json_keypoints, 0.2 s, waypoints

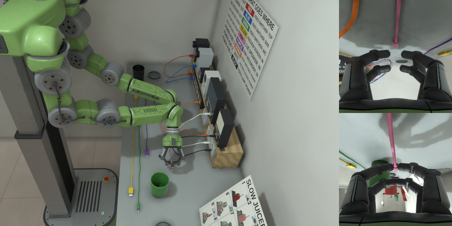R 524 -241 64, -1 -67 -74, 100 -2 1, 6, tips 18 -10 130, 18 12 130, -18 6 129, -18 -5 129. L 522 267 41, 1 74 -67, -100 1 0, 20, tips 18 18 131, 18 -18 131, -18 -18 130, -18 18 131. Base. Camera 366 -958 1070, 12 73 -68, 99 -8 9
{"right": {"points": [525.4, -159.9, 152.5, 510.8, -240.4, 63.7, 537.2, -241.0, 63.9], "thumb": [18.1, -10.4, 130.3], "index": [18.4, 12.0, 130.4], "middle": [-18.4, 5.7, 128.9], "ring": [-18.4, -5.1, 129.3]}, "left": {"points": [521.3, 177.7, 121.0, 502.3, 267.2, 40.8, 542.6, 266.6, 40.7], "thumb": [18.0, 18.1, 130.8], "index": [18.4, -18.2, 130.7], "middle": [-18.4, -17.5, 130.3], "ring": [-18.4, 17.6, 131.1]}, "base": [0.0, 0.0, 0.000]}

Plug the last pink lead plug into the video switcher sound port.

{"right": {"points": [525.5, -159.9, 152.3, 514.0, -240.6, 63.7, 534.0, -241.1, 63.8], "thumb": [18.1, -3.3, 126.1], "index": [18.4, 0.0, 123.3], "middle": [-18.4, -3.2, 123.6], "ring": [-18.4, 4.0, 123.1]}, "left": {"points": [520.7, 175.2, 96.5, 506.0, 270.3, 22.8, 539.9, 269.5, 22.9], "thumb": [18.0, 14.1, 130.8], "index": [18.4, -14.2, 130.7], "middle": [-18.4, -14.1, 130.3], "ring": [-18.4, 13.1, 130.1]}, "base": [0.1, -0.1, 0.000]}
